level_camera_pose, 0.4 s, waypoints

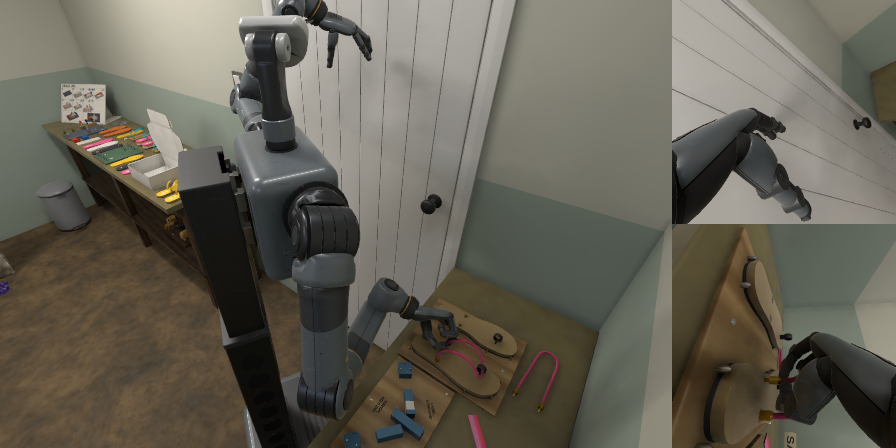R 277 803 548, 36 64 -68, 93 -20 31, 0, tips 16 36 108, 24 53 109, 6 45 64, -14 43 57. L 32 189 1116, 18 95 27, -98 19 2, 96, tips 17 13 122, 29 -106 123, 6 -107 125, -18 -107 121. Base. Camera 848, -2 58 81, 100 3 0
R569701387536564432593480531000t500500500i500500500m500500500r500500500 L508547529518595527402519502096t500500500i500500500m500500500r500500500 B500500500

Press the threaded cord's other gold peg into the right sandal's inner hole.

R568701388538564433592479533001t502507497i499493496r500499501
